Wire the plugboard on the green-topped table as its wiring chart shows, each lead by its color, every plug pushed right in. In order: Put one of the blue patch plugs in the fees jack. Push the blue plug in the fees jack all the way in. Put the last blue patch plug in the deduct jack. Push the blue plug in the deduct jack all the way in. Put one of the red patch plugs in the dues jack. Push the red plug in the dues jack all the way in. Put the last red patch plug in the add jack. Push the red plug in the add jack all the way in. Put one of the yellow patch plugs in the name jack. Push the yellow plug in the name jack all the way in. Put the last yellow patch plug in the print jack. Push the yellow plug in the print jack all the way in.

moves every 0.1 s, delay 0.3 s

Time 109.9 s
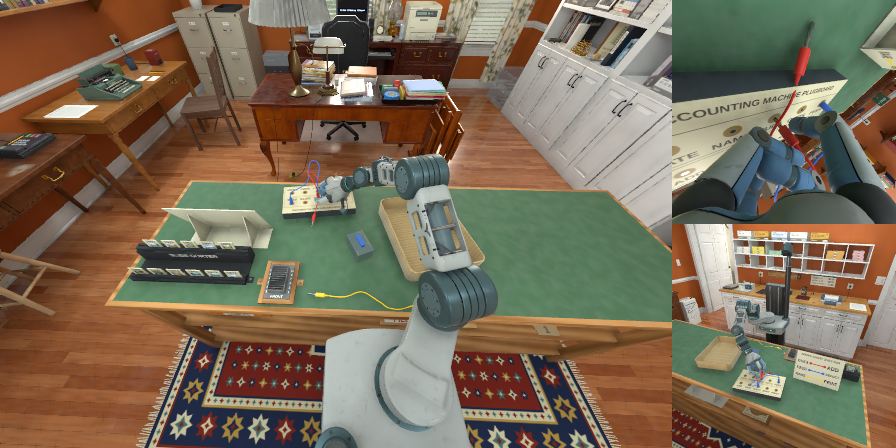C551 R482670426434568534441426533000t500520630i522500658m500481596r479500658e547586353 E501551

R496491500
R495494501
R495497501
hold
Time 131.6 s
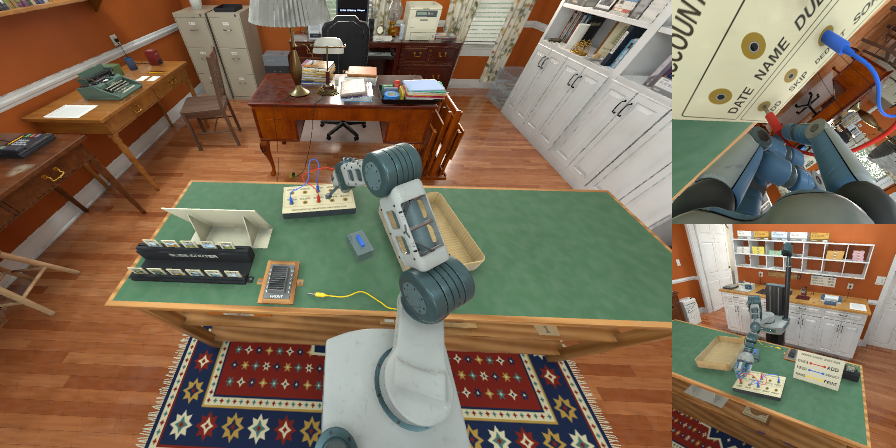C551 R507666447499567574499426567000t500521630i509500657m500481596r490500657e527577347 E501551

R500513499
hold
hold
hold
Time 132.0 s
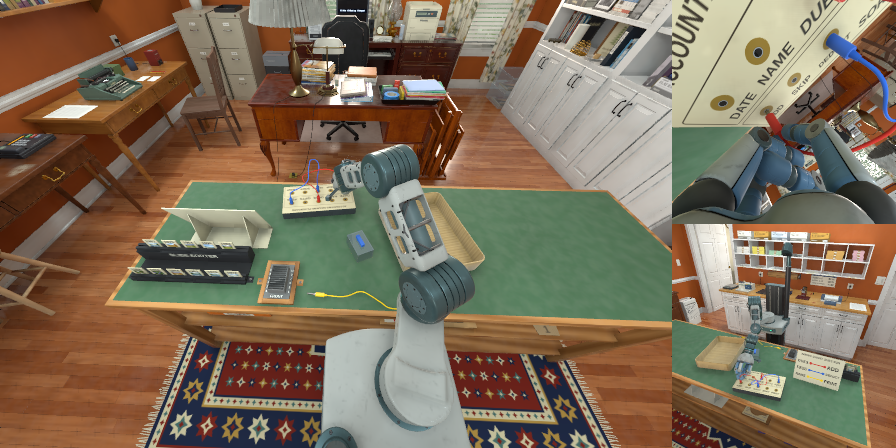C551 R507667447499566575499425566000t500521630i508500657m500481596r490500657e526578348 E501551

R501510500
R501514500
R501517499
R501518499i496500498r507500497
R501518498i494500496r511500494
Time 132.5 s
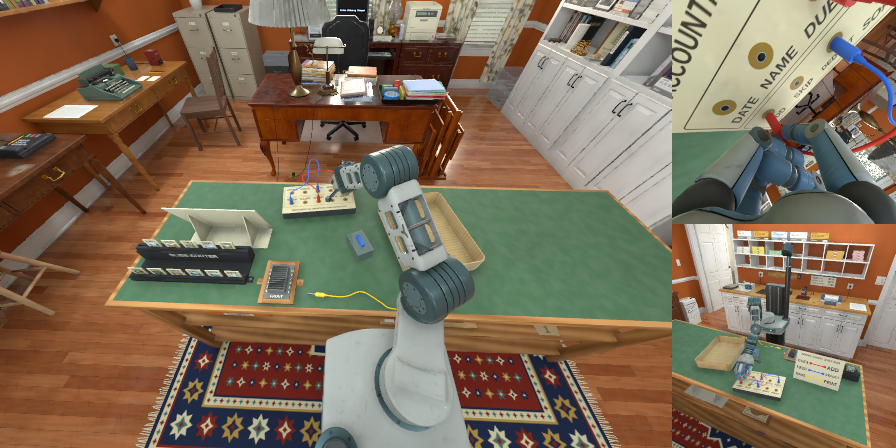C551 R507669447499566575499425566000t500521630i508500657m500481596r490500657e526579349 E501551

R501516498t500505496i491500494r515500491
R500509498i488500492r517500489
R500501498i485500490r519500488
R500498498i482500489
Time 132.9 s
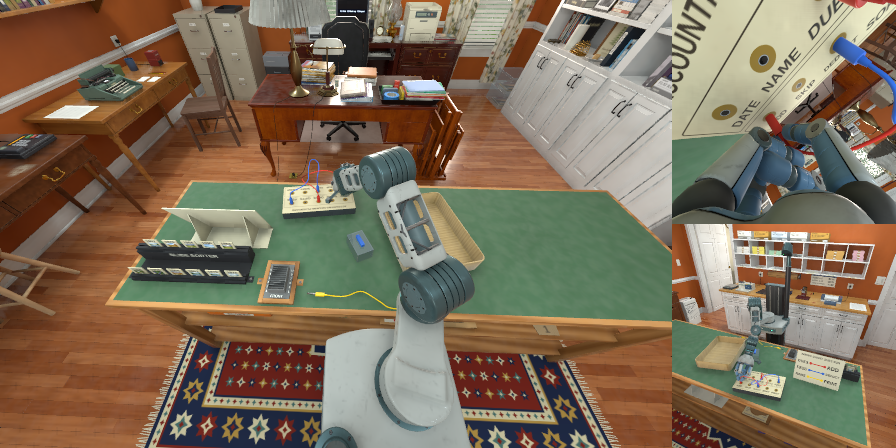C551 R507670448499565576499424565000t500521629i509500657m500481596r490500657e525581350 E501551

R500497498
hold
hold
R500499498
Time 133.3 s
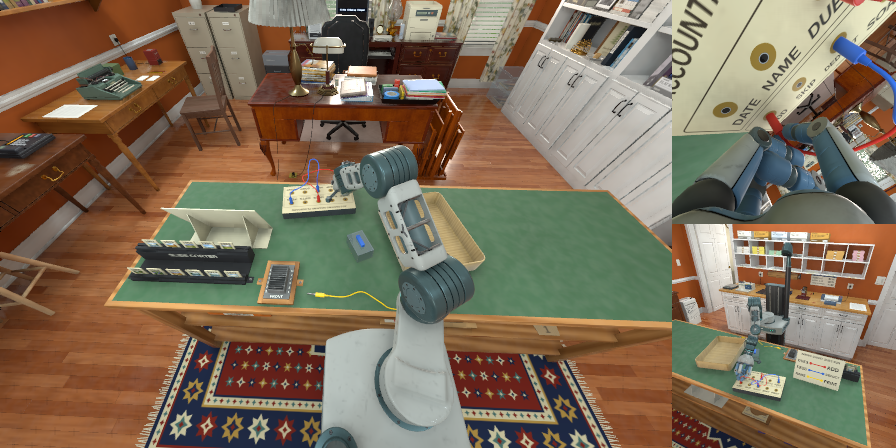C551 R507669447499567574499426567000t500520630i510500656m500481596r491500656e526579348 E501551

R500500498
hold
hold
Ri509500500r491500500
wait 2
R500501500i509500500r491500500
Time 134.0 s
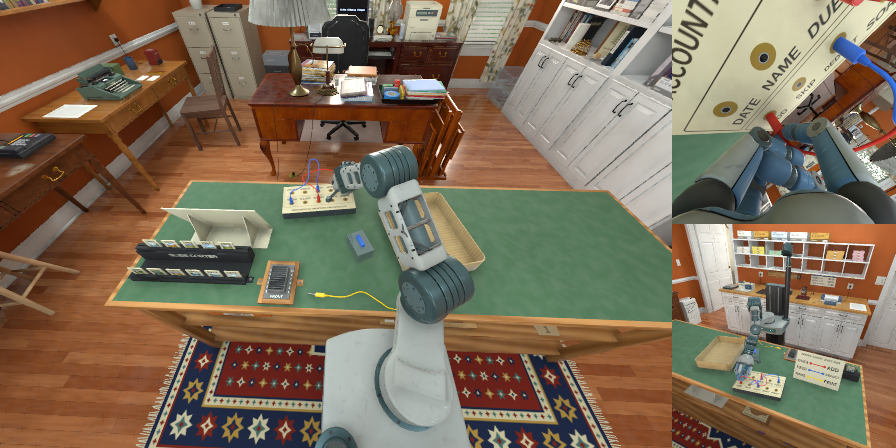C551 R507669447499567574499426567000t500520631i510500656m500481596r491500656e526579348 E501551

Ri503500501r497500501
Ri500500501r500500501
hold
Ri498500501
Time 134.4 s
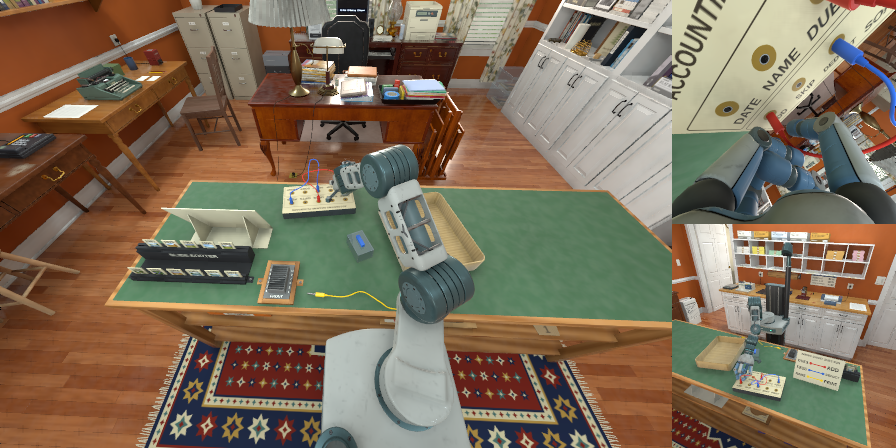C551 R507669447499567574499426567000t500520631i520500656m500481596r481500656e526579348 E501551

hold
hold
Ri499500500
R500499495
R500495485e506490487
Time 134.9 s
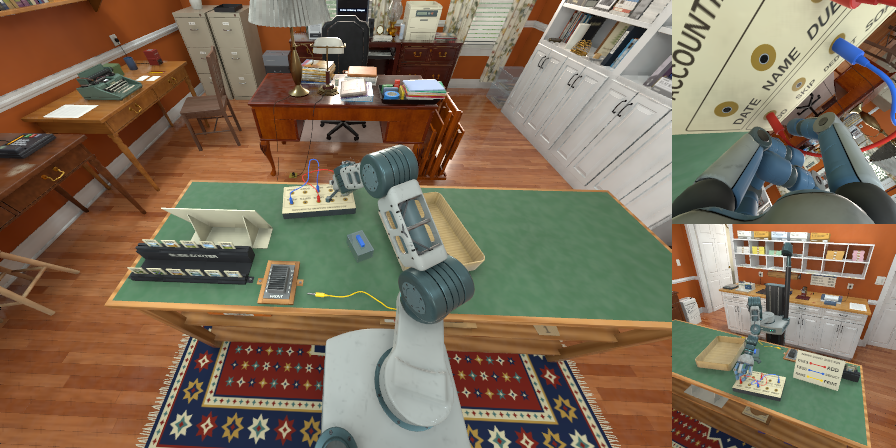C551 R507669447499567574499426567000t500520631i519500658m500481596r482500657e526579348 E501551

R501484478e509482480
R501471476e509474475
R502459477499498500500
R505450478497496501500
R516456474492491502500
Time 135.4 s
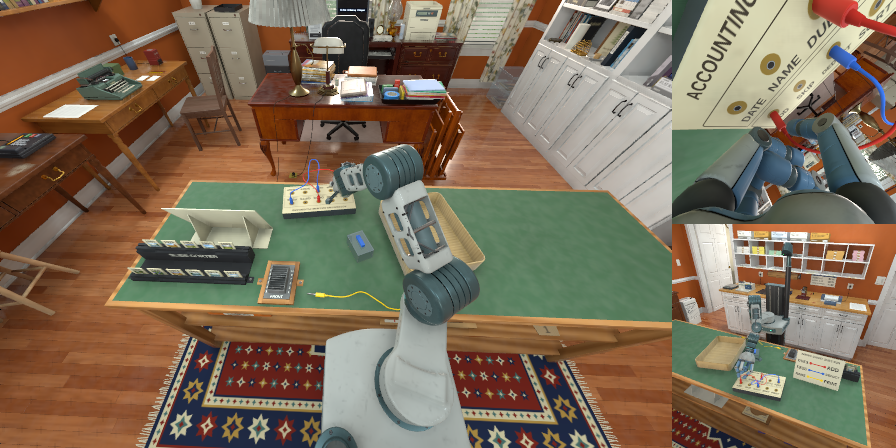C551 R507666441499567574499426567000t500520631i518500657m500481596r482500657e528576344 E501551

R527476465486482504500
R535495458482475505500
R539503453482471504500
R538506451484470503500
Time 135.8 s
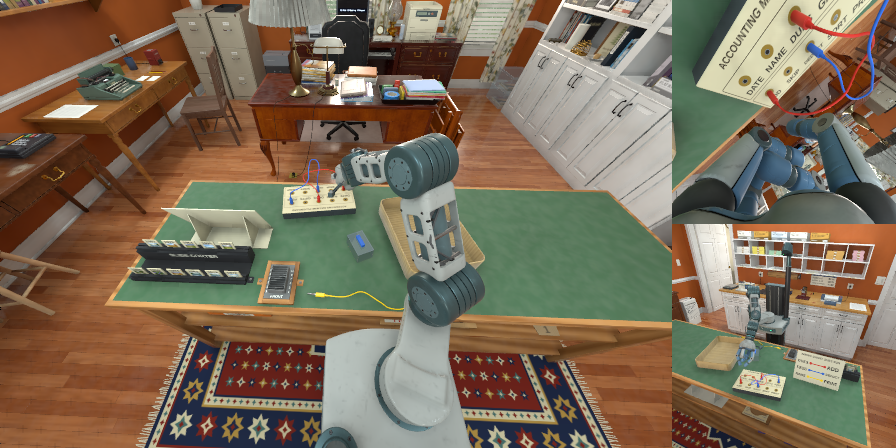C551 R510648431493570571496429570000t500520631i518500657m500481596r482500657e538563331 E501551

R536508449486469502500
R536508447486469500500
R536507446487469497500
R534506446488469494500
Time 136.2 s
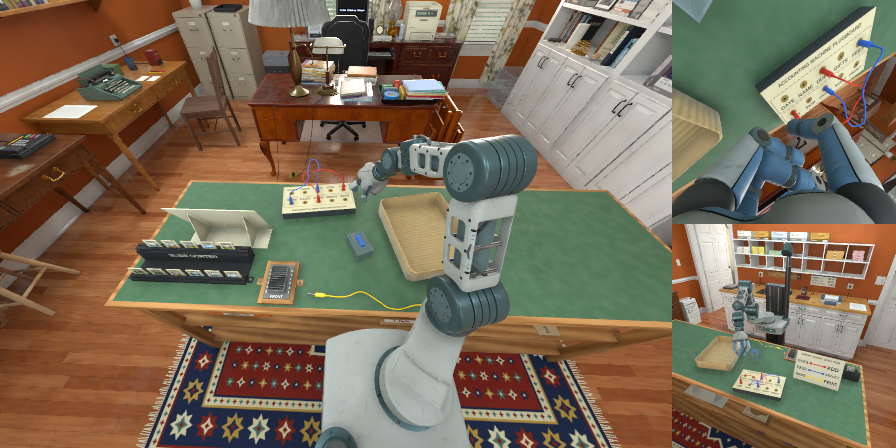C551 R525648409465584542467447578000t500520631i518500657m500481596r482500657e564558322 E501551

R533506446489470492500
R534506446489471490500
R533506446490473487500
R531506445492475485500
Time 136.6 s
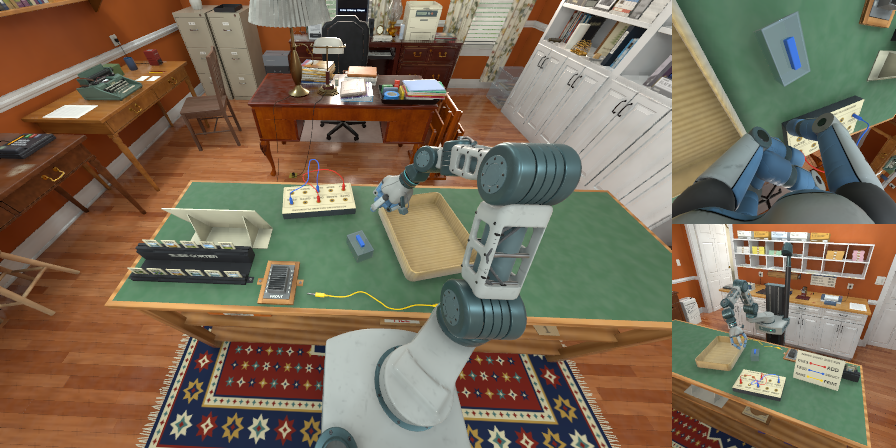C551 R539651386459591511433462564000t500520631i518500657m500481596r482500657e573559318 E501551

R529507443493477483500
R527508442494479481500
R525509442495483479500
R523512441495487477500
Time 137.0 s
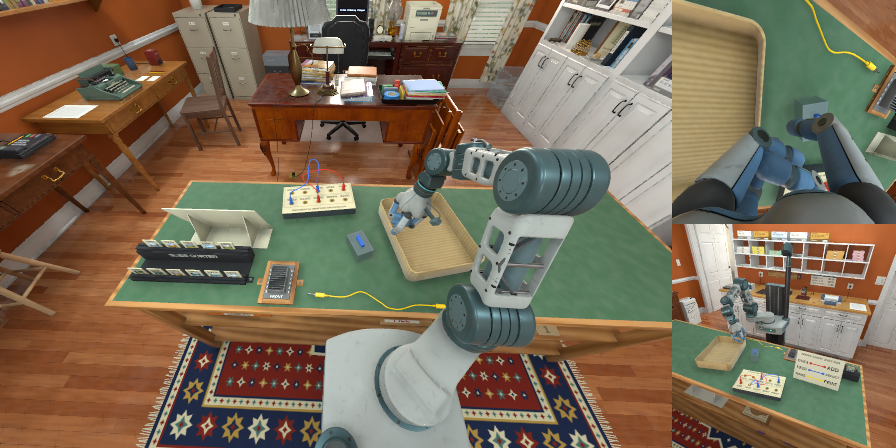C551 R553653363477597488409483538000t500520631i518500657m500481596r482500657e574555308 E501551

R522516441496490475500
R521523444498491473500
R520530448502492471500e486502495
R518534455505492472500e476509500
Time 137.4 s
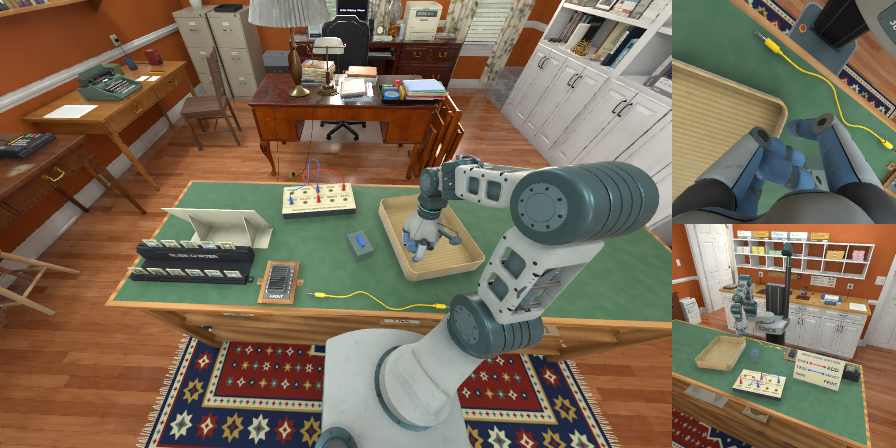C551 R563657342505598480402509520000t500520631i518500657m500481596r482500657e571552297 E501551

R515534463508492475500e464516502
R510532473508493482500e461517502
R504527486505495490500e471516501
R501518496e487511501
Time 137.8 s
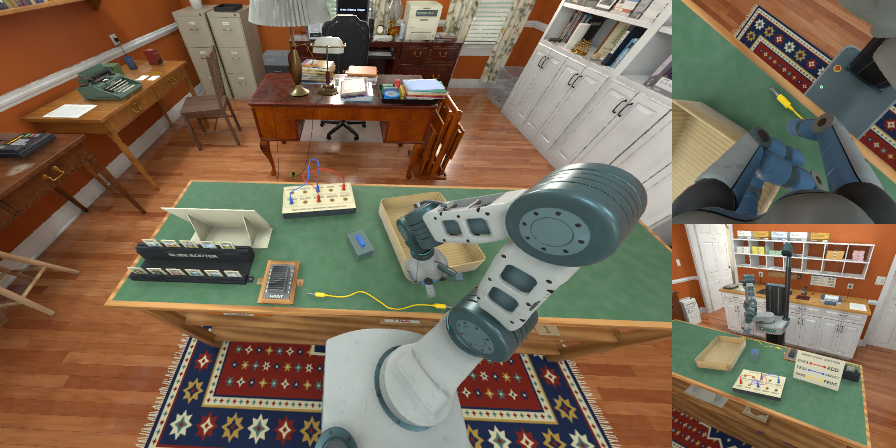C551 R573668319546587486413548510000t500520631i518500657m500481596r482500657e561555294 E501551

R501510498500499500500
hold
hold
hold
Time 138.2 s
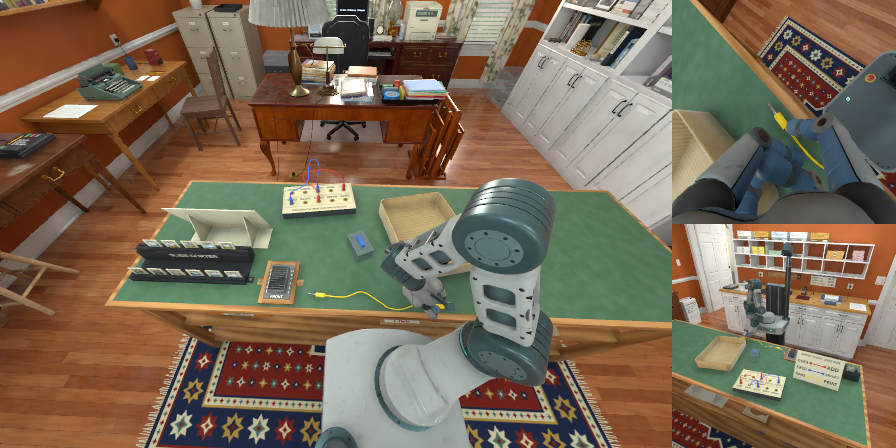C551 R576677314559581494420559508000t500520631i518500657m500481596r482500657e552560296 E501551

R505503501499500496500
R509506501499500491500e487512504
R512508501499499489500
R513509500499499488500
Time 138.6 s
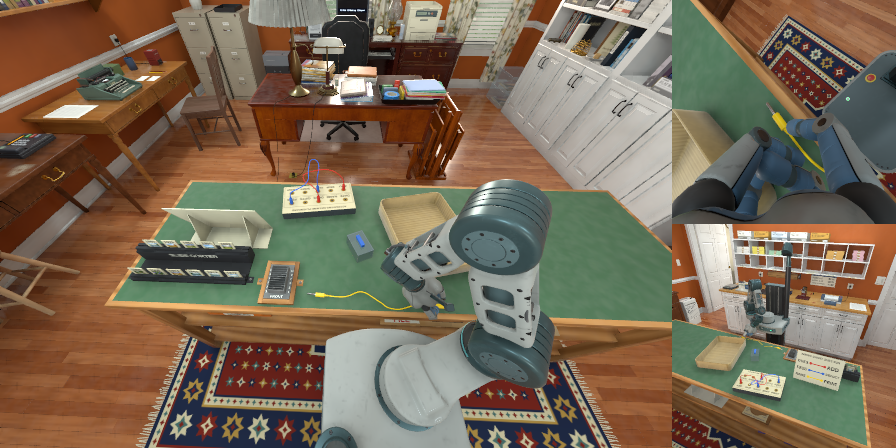C551 R575678314559581495419559508000t500520631i518500657m500481596r482500657e551561296 E501551

R512510501499499489500
R510512502499500491500
R506513500500500495500
R502514500
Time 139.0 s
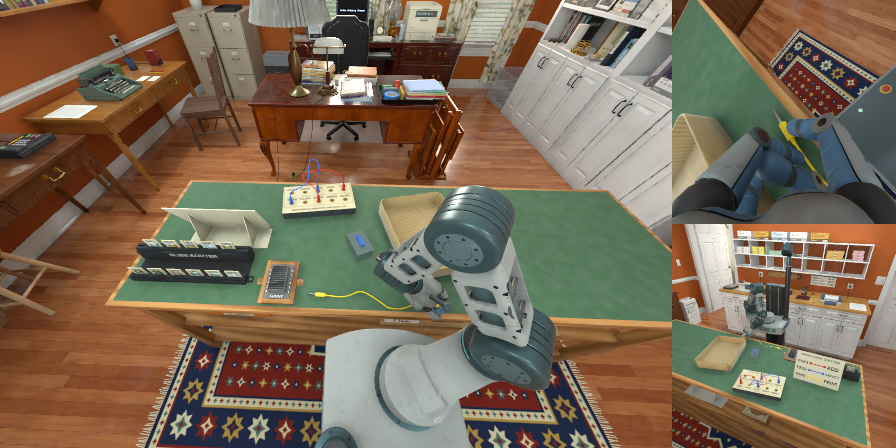C551 R581681314571570494430571506000t500520631i518500657m500481596r482500657e541570302 E501551

R500510500
hold
hold
hold
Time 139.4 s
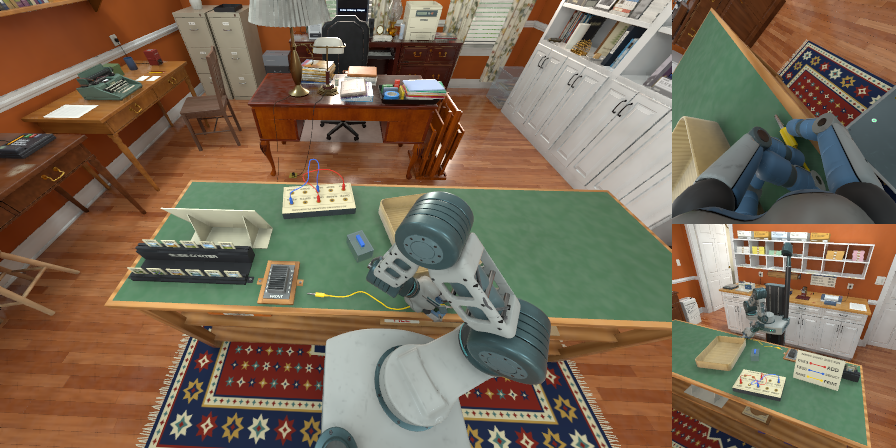C551 R583685314575565494435576505000t500520631i518500657m500481596r482500657e537575305 E501551

hold
Ri491500500r509500500
hold
Ri493500500r507500500
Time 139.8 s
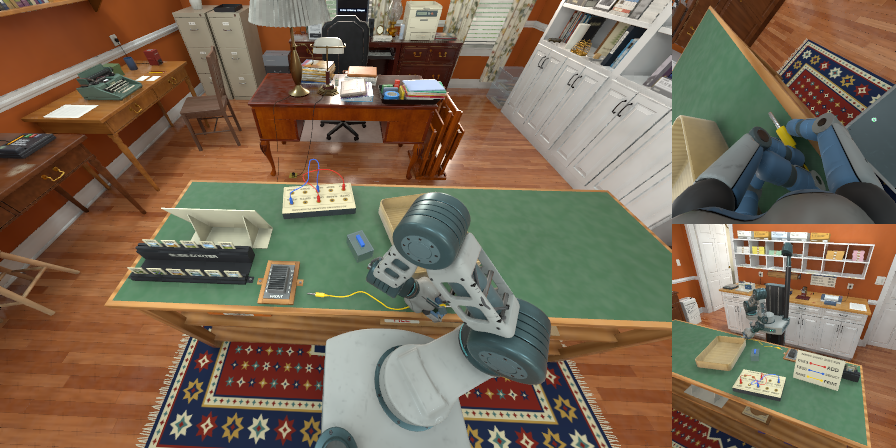C551 R583686314575566494435575505000t500520631i518500657m500481596r482500657e537575305 E501551

Ri491500498r509500498
Ri487500496r512500497
Ri486500495r513500496
Ri483500492r516500493
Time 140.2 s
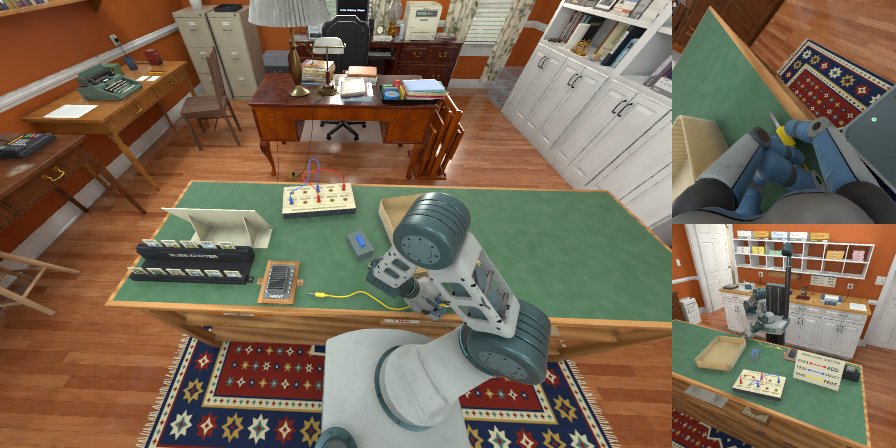C551 R583685314575566494434575506000t500520631i514500659m500481596r486500659e537575305 E501551

Ri481500490r519500490
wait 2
R501501500
R501498500
R501494500500500502500
R500490500500500504500
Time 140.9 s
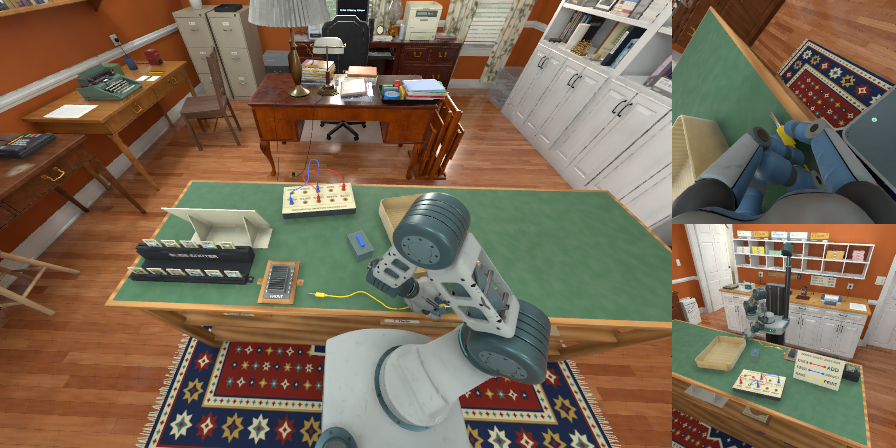C551 R583685315575566494435575505000t500520631i513500660m500481596r487500660e537575305 E501551

R500485500501500508500
R501482500501500512500
R502481499501500513500e545469469
R502483499501500512500e541477467
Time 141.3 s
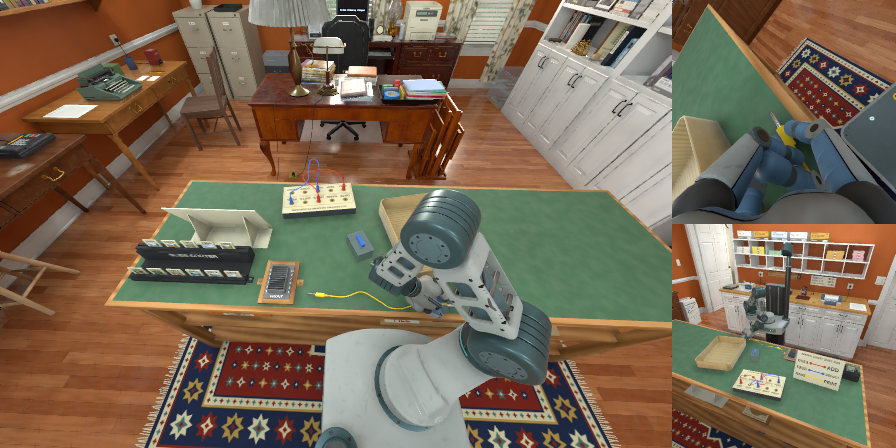C551 R583682315572569494431573505000t500520631i513500660m500481596r487500660e543568302 E501551

R500490500501500507500e525486477
R500497501
R500501501
hold
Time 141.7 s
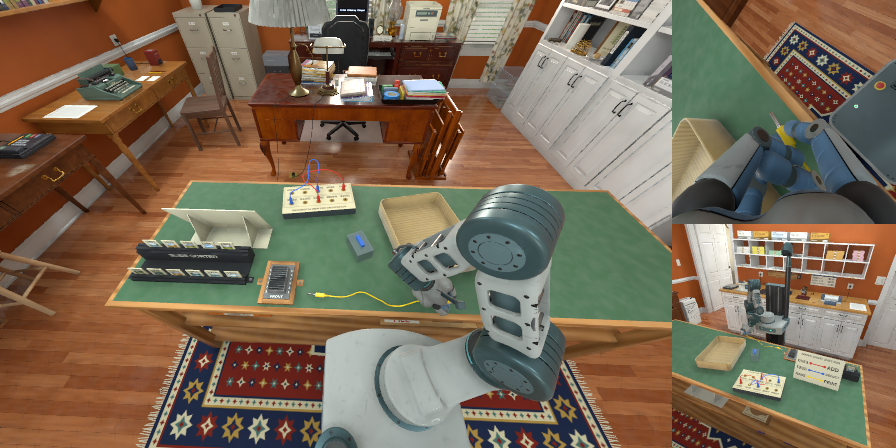C551 R583675314560580495421561506000t500520631i513500660m500481596r487500660e556560293 E501551

hold
hold
hold
R499502500
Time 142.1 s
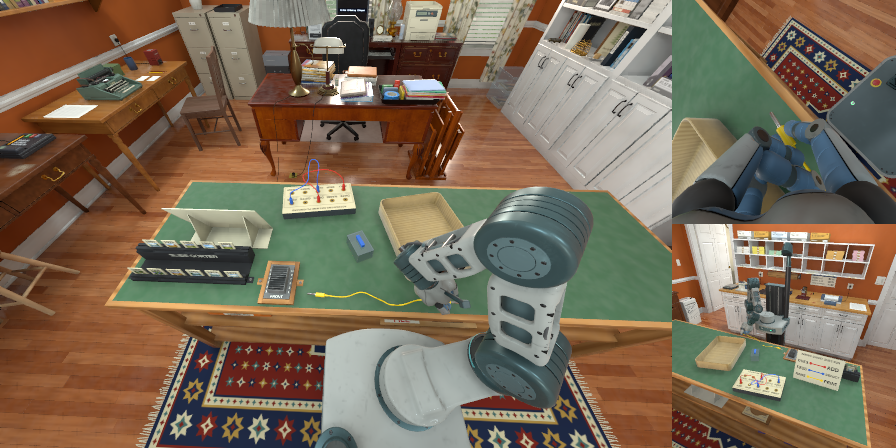C551 R583674314559581495419559507000t500520631i513500660m500481596r487500660e558559291 E501551

R499502501
hold
hold
hold
R494494502501502503500
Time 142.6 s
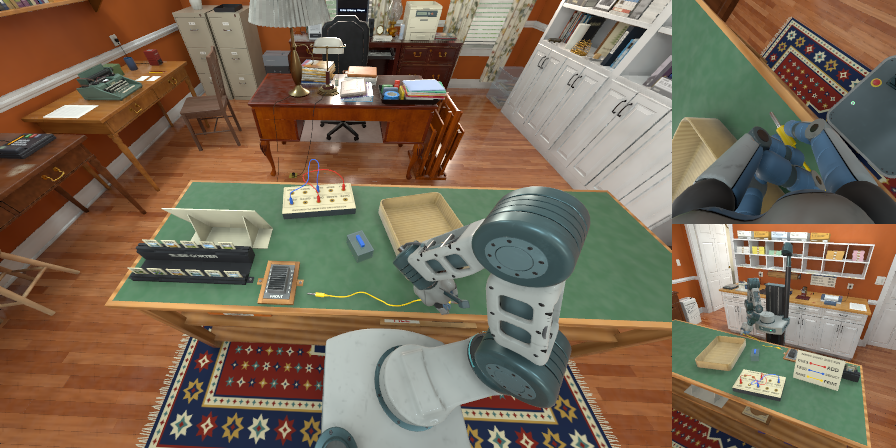C551 R583675315559581495420559507000t500520631i513500660m500481596r487500660e558559291 E501551

R486486506502503505500
R478477509504504508500
R471471512505506510500
R466465515506507513500
R462462517507507514500
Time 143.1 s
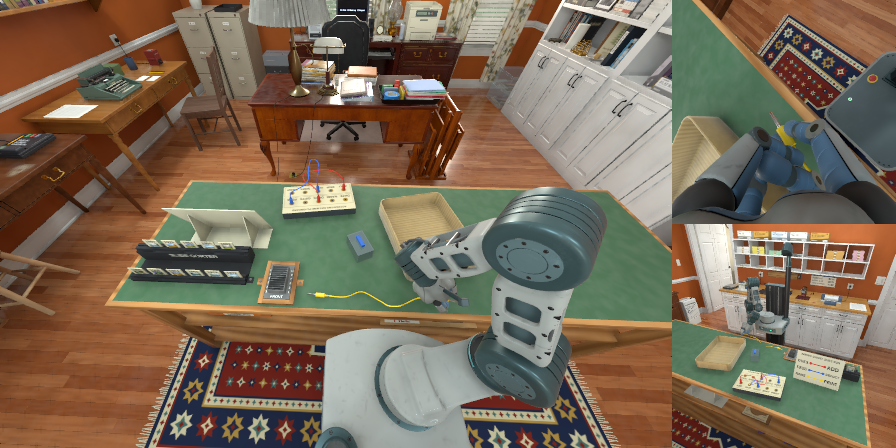C551 R580672316556583495418556509000t500520631i513500660m500481596r487500660e560557289 E501551

R460461519508507514500
R460461520509507514500
R460462523509507515500
R460464524509506515500
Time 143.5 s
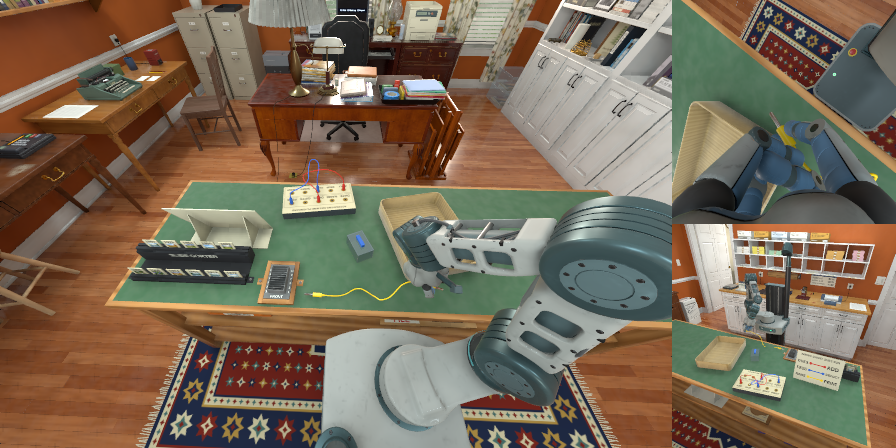C551 R567657322540591499411540521000t500520631i513500660m500481596r487500660e570552279 E501551

R460467527509505515500
R459470530509504515500
R461474534508504516500
R462478538508503516500
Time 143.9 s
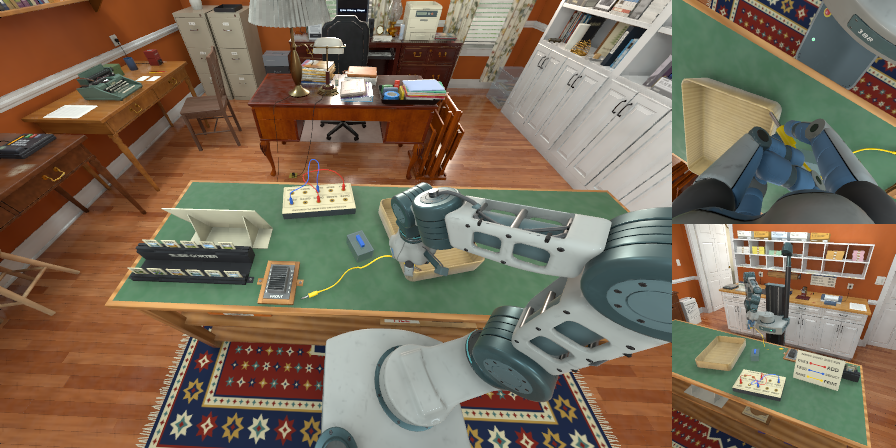C551 R549641331521597508407517534000t500520631i513500660m500481596r487500660e576551275 E501551

R464483543508502516500
R465489547507502517500
R468496550506503517500
R471501552506503516500
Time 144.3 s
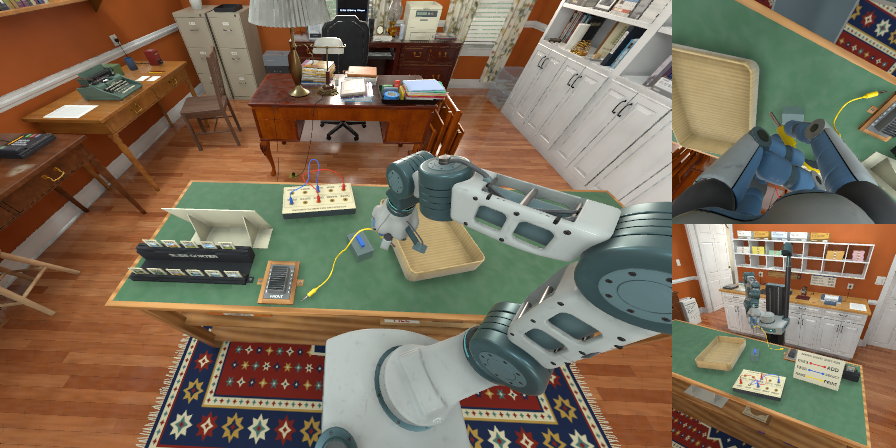C551 R533630345500598519408493539000t500520631i513500660m500481596r487500660e575551277 E501551

R474506554505502515500
R476510555505502515500
R478514555505502514500
R480516555505503514500
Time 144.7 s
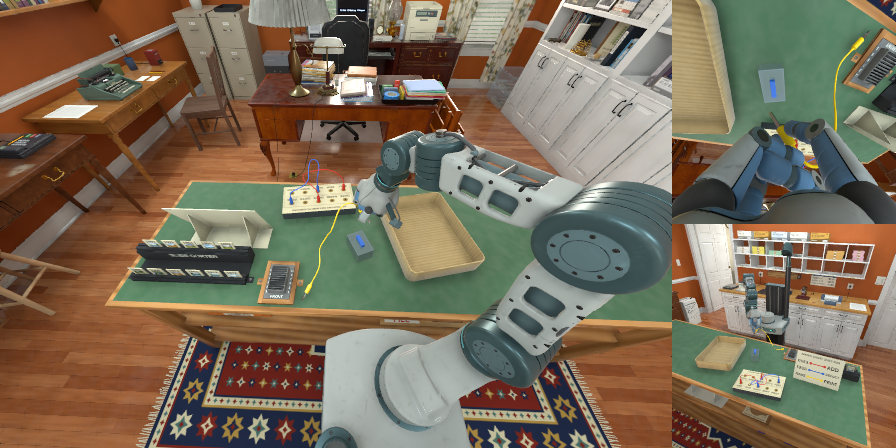C551 R517626368478593528415467541000t500520631i513500660m500481596r487500660e569554292 E501551

R481518555505503514500e492522542
R483520556505502514500
R485522555505502514500
R484523555505503514500
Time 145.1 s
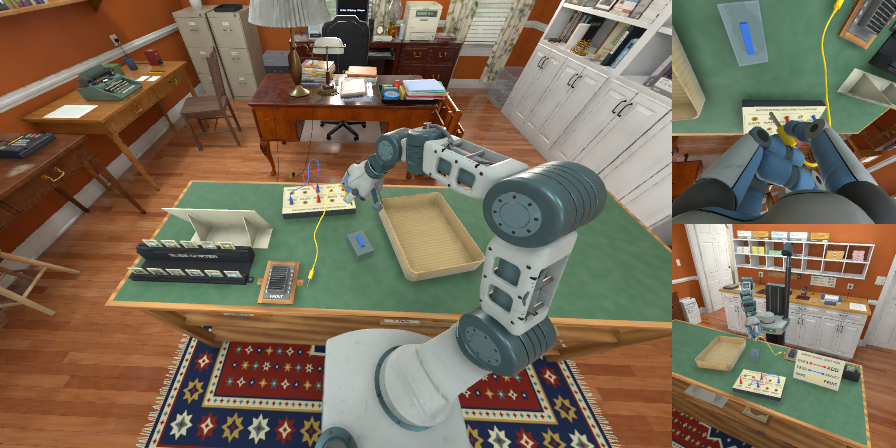C551 R507631391462586534425449542000t500520631i513500660m500481596r487500660e564560309 E501551

R484524554504503513500
R486526551504503512500
R490532539504502510500
R494538525503502507500
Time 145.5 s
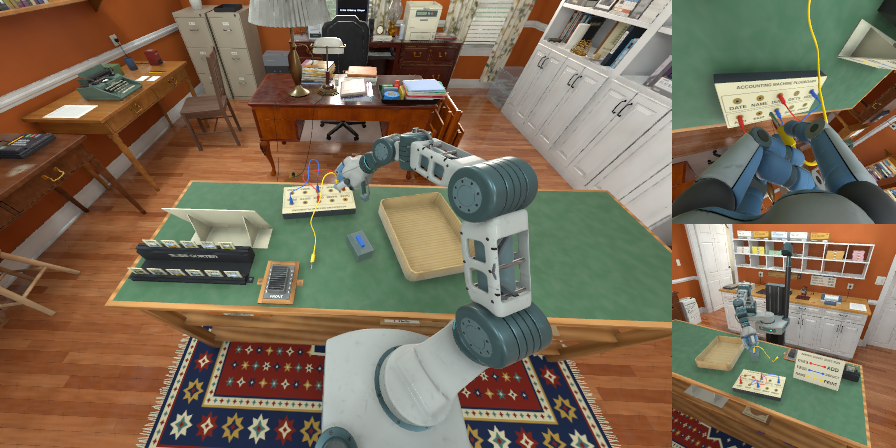C551 R501638411449576540435436541000t500520631i513500660m500481596r487500660e562568323 E501551

R497539512
R499538504
R500533500
R501525499
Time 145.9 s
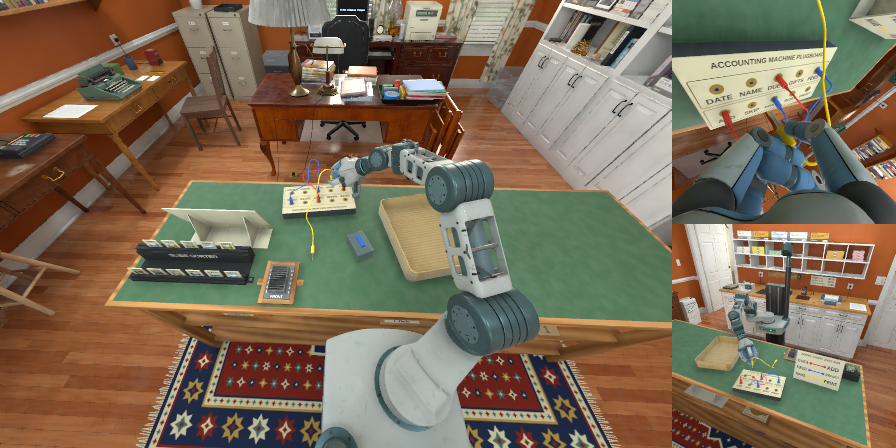C551 R496651428440567545446426540000t500520631i513500660m500481596r487500660e559583340 E501551

R501514499
R500506500
hold
hold
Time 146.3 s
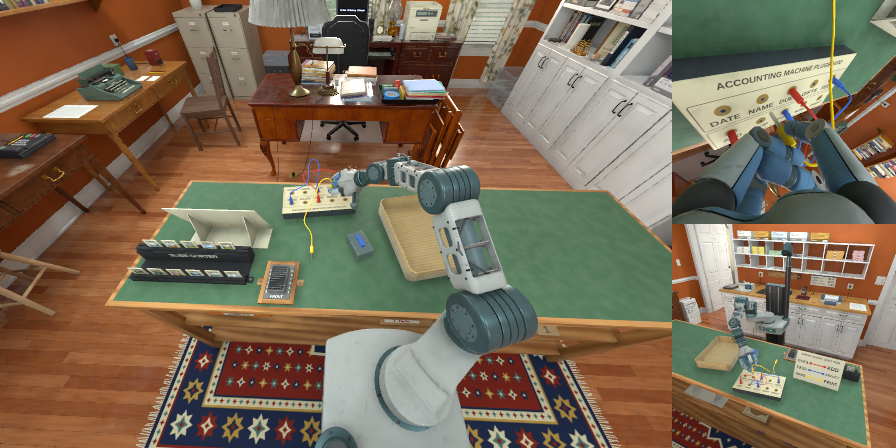C551 R496662428440566545447425540000t500520631i513500660m500481596r487500660e558586342 E501551

hold
hold
hold
R501500499
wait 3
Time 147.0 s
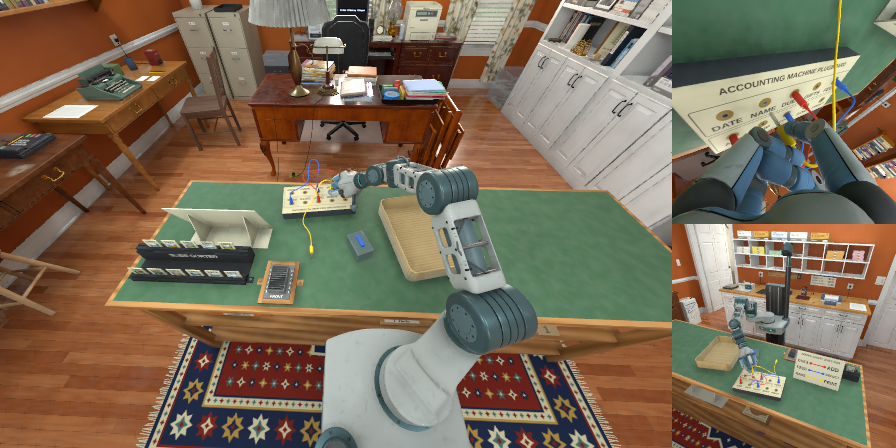C551 R496663428441567545447425540000t500520631i513500660m500481596r487500660e558587342 E501551

R499508500500500501500
R499514500e501510501
R499514501e500509502
R500510500
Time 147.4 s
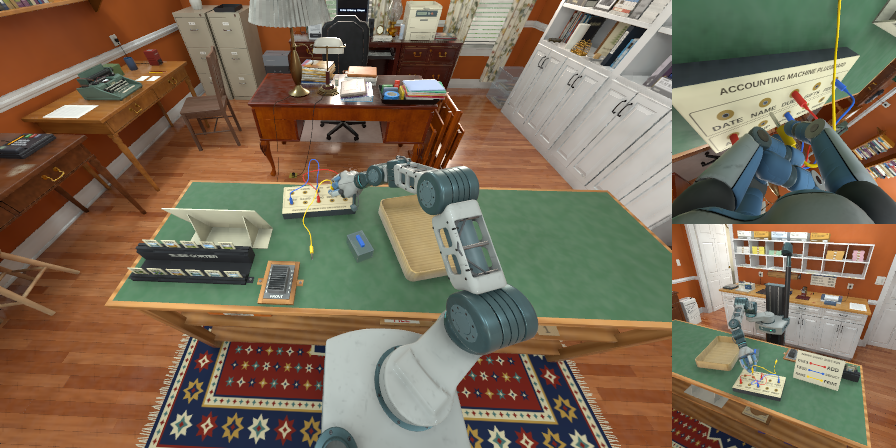C551 R496663428440566545447425540000t500520631i513500660m500481596r487500660e558587342 E501551

R499508500
R500509500
R500509500
R500508500
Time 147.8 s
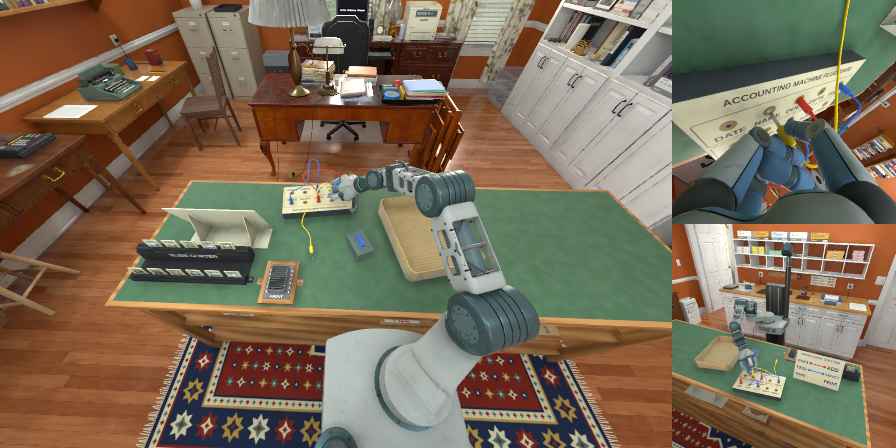C551 R496668428440566545447425540000t500520631i513500660m500481596r487500660e558590343 E501551

R500505500
hold
R500503500
hold
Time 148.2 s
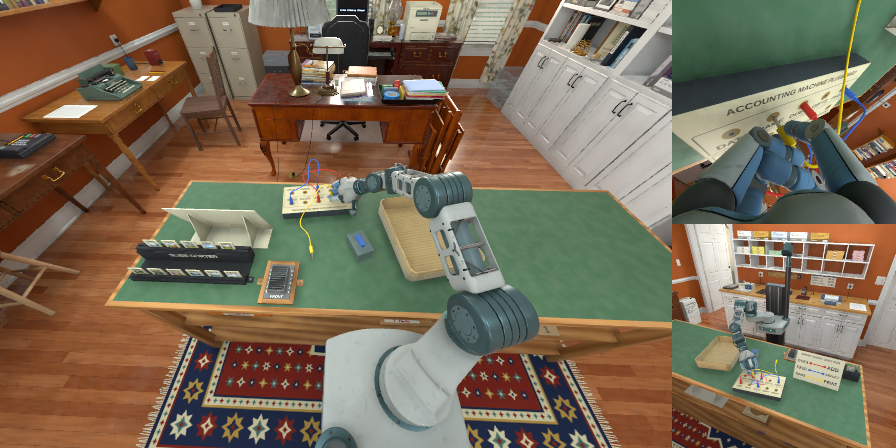C551 R496670428440566545447425539000t500520631i513500660m500481596r487500660e558592344 E501551

hold
Ri509500500m500495502r491500500
hold
Rr491500500
Ri508500500r493500500
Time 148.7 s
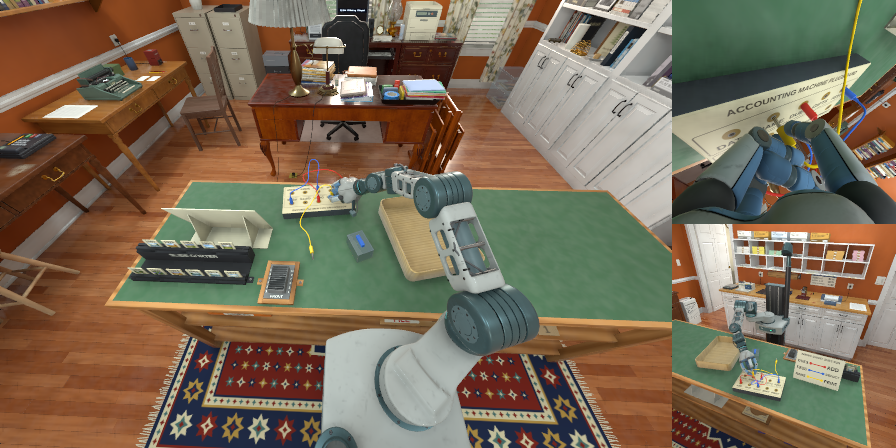C551 R496670428440566545447425539000t500520631i513500660m500481596r487500660e558592344 E501551

Ri502500499r498500499
Ri500500498r500500498
hold
hold
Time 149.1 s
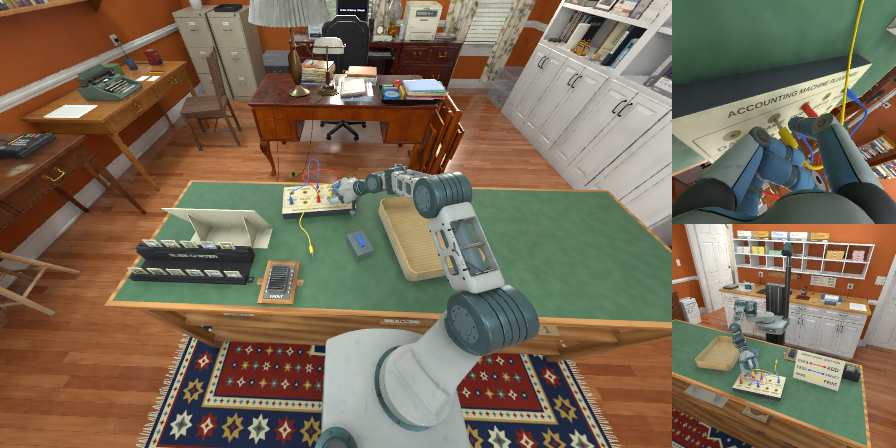C551 R496671428440566545447425540000t500520631i523500660m500481596r477500660e558592344 E501551

Ri500500499r500500499
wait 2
R502499498
R503497497
R502492498
R499489500
R497488503499500499500
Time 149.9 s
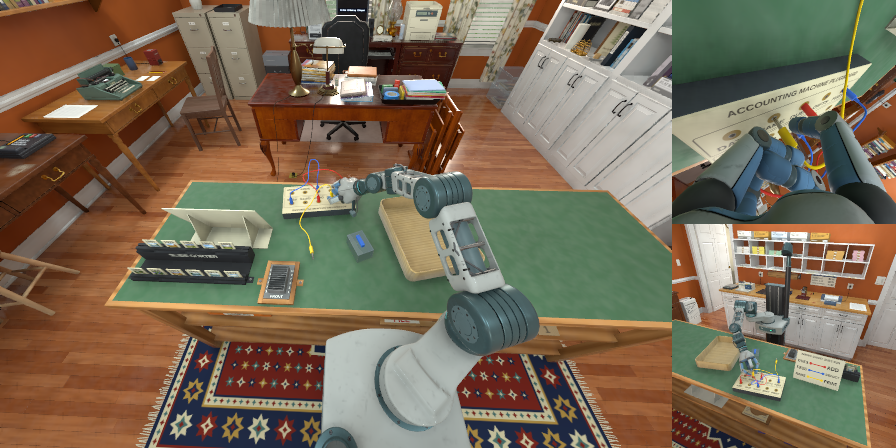C551 R496670428440566545447425540000t500520631i522500658m500481596r478500658e559591343 E501551

R496490503
R495494504
R496498503
R498500503
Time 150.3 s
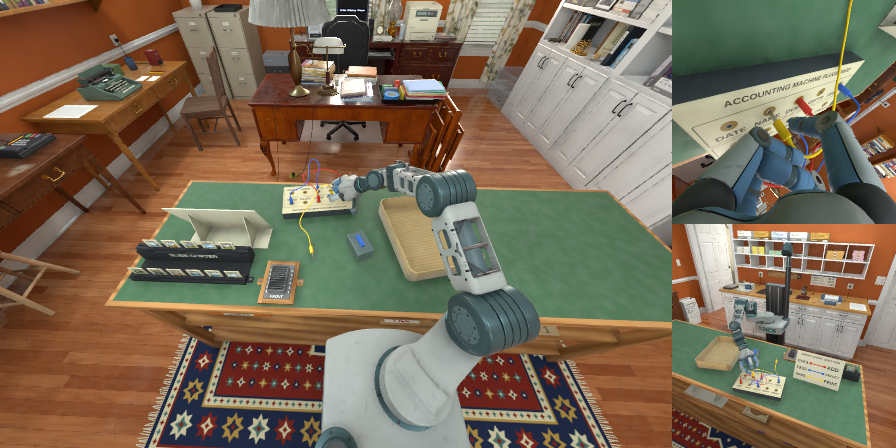C551 R496666428440567545447425540000t500520631i522500658m500481596r478500658e558589342 E501551

hold
hold
hold
Ri490500499r510500499
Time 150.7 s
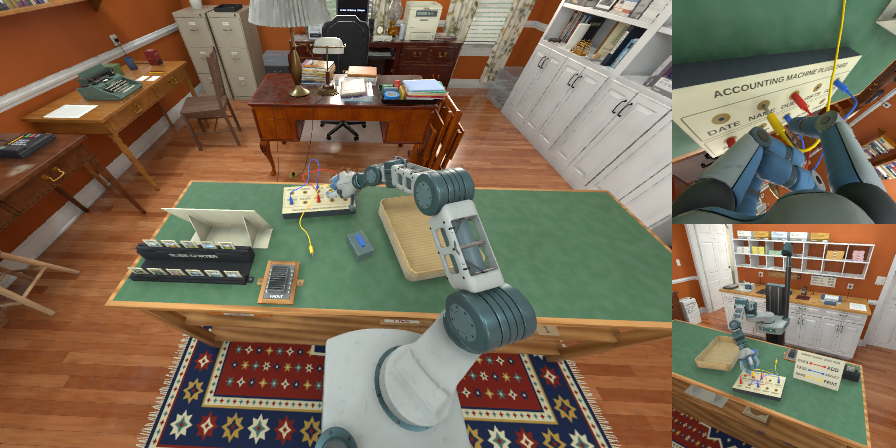C551 R494664429441567545447426540000t500520631i522500658m500481596r478500658e557589343 E501551

hold
Ri490500499r510500499
Ri489500497r511500497
hold
Ri492500497r508500497
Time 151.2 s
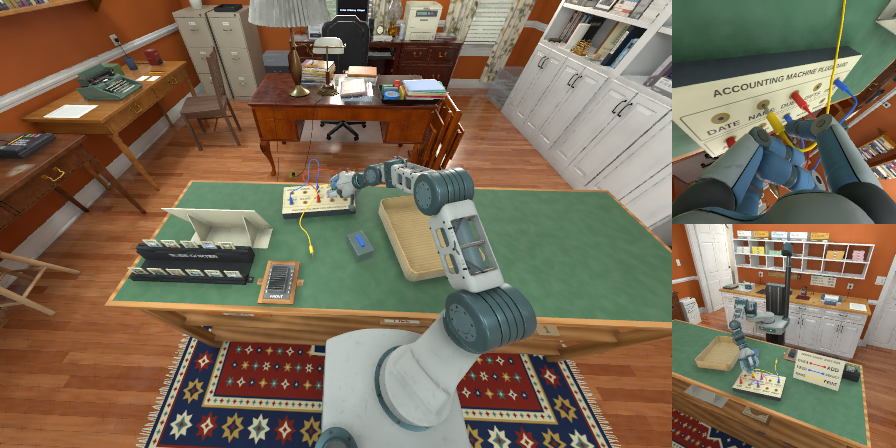C551 R494664429440567545447426540000t500520631i515500657m500481596r485500657e557589343 E501551

Ri487500495r513500495
Ri485500493r514500493
Ri484500492r516500492
Ri481500488r519500489
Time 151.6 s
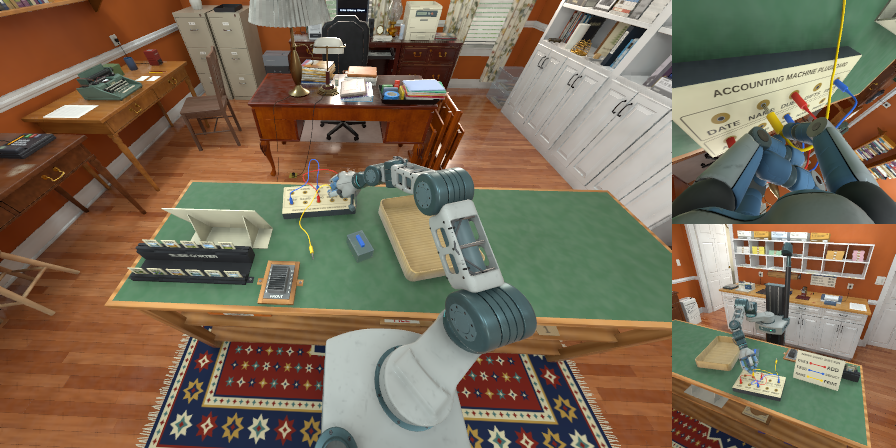C551 R494664429440567545447426540000t500520631i511500657m500481596r489500657e557589343 E501551

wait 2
R501502498
R501503497
R502505497
R502508498
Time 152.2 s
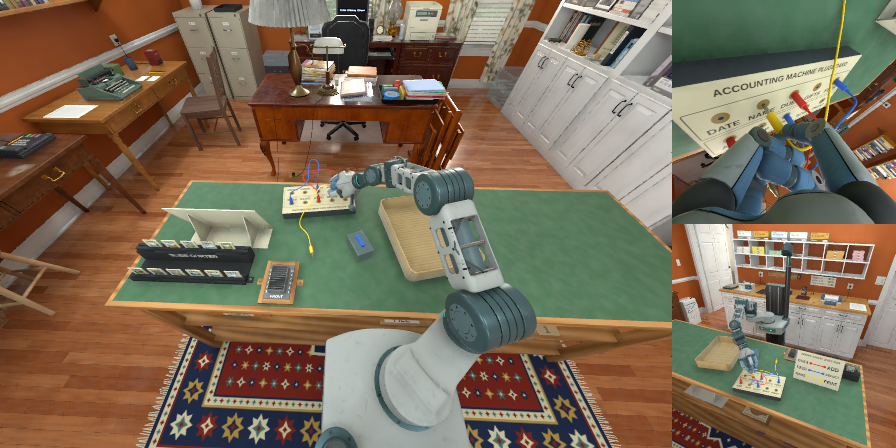C551 R494664429440567545447426540000t500520631i510500658m500481596r490500658e557589343 E501551

R501510499
R501513499
R500514500
R500512500
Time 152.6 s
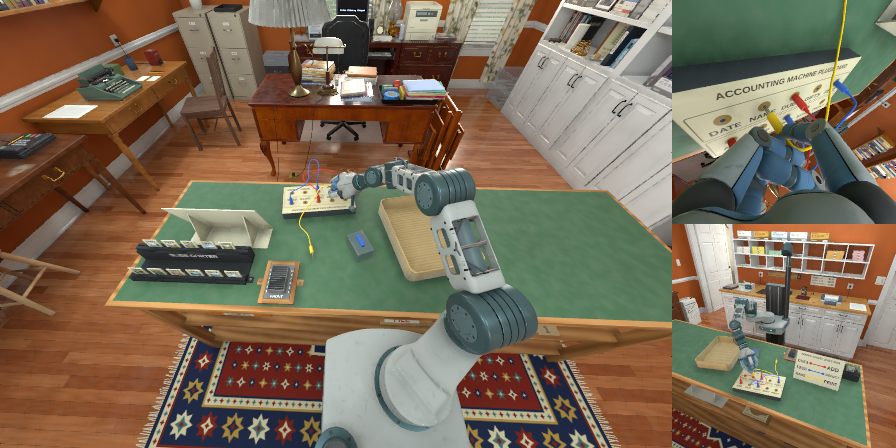C551 R495665429440566545447425540000t500520631i510500658m500481596r490500658e558589343 E501551

R500512499
Ri494500496r506500496
Ri490500493r510500493
Ri486500491r512500492
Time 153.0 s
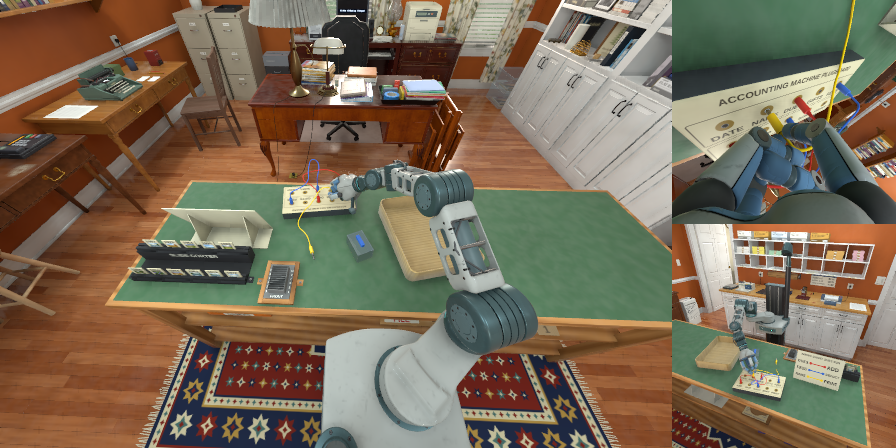C551 R495667429440566546447425539000t500520631i510500657m500481596r490500657e557590344 E501551

Ri482500489r516500490
R501512499r518500489
R501517499i483500490r517500490
R501521499
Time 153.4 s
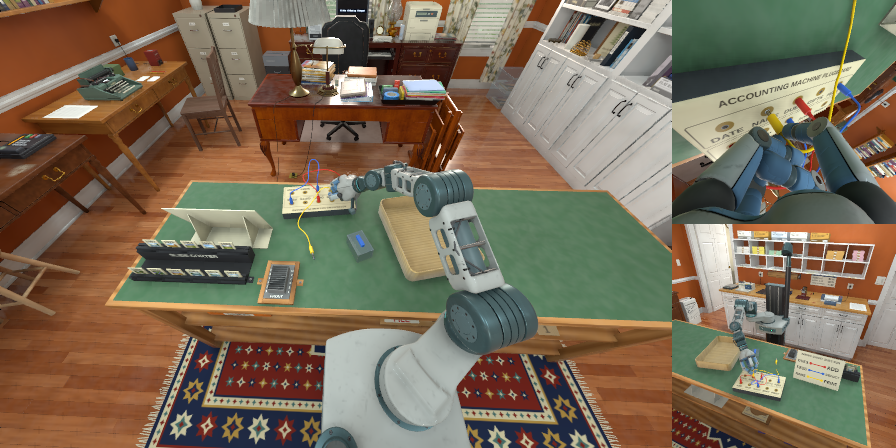C551 R494667429440566546447425539000t500520631i510500656m500481596r490500656e557590344 E501551

R501524499
R500518500
R500517499
R500512499
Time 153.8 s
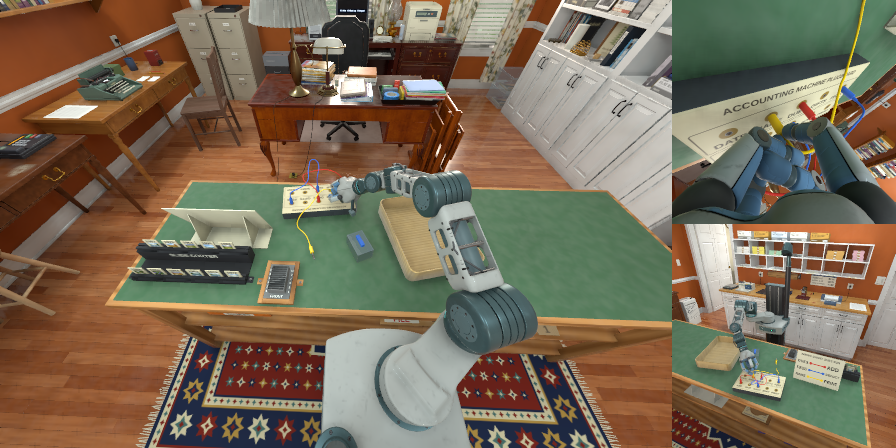C551 R495670429440565546447424539000t500520631i510500656m500481596r490500656e557592344 E501551

R500504499i492500498r508500498
R500499499i488500496r511500496
R500497499r512500496
R499497500i485500493r515500493
